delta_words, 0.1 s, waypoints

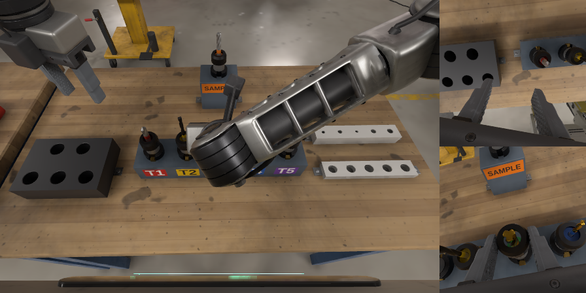R 2 364 279, -1 70 72, 100 0 2, 41. L -235 255 277, 0 100 0, 95 0 -30, 53. Base. Head 0 57. Camera 522, 0 84 54, 100 0 0

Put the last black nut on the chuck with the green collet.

R down 24 tipaway 1 close 40 L right 1 down 1 tipaway 0 B500500500 E502495
